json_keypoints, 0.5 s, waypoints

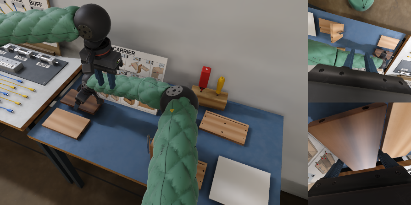R 750 420 45, 0 50 -87, -100 2 1, 100. L 592 111 433, 1 0 -100, 0 100 0, 30. Base. Camera 181 -216 931, 60 24 -76, 37 -93 0
{"right": {"points": [749.2, 359.9, 149.5, 809.5, 418.3, 45.0, 689.8, 420.8, 45.9]}, "left": {"points": [591.1, 111.2, 552.8, 591.8, 136.0, 432.8, 591.7, 86.1, 432.8]}, "base": [0.0, 0.0, 0.000]}

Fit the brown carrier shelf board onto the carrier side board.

{"right": {"points": [790.6, 258.1, 246.0, 821.3, 300.3, 124.8, 728.5, 342.5, 165.7]}, "left": {"points": [590.6, 110.4, 552.9, 591.4, 135.3, 432.9, 591.3, 85.4, 432.9]}}
